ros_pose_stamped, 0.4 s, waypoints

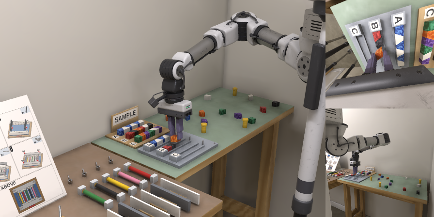R 534 308 60, -9 -3 -100, 96 26 -10, 19. Base. Camera -589 1162 701, 76 -54 -36, -57 -82 1
pose: {position: {x: 0.5340, y: 0.3082, z: 0.0598}, orientation: {x: -0.608, y: -0.792, z: 0.041, w: 0.028}}
gripper: {position: 0.0189}
base: {forward: 0.0000, left: 0.0000, turn_left: 0.000}

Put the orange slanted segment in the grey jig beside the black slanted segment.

pose: {position: {x: 0.5368, y: 0.3087, z: 0.0458}, orientation: {x: -0.608, y: -0.791, z: 0.061, w: 0.028}}
gripper: {position: 0.0139}
base: {forward: 0.0001, left: 0.0006, turn_left: 0.001}
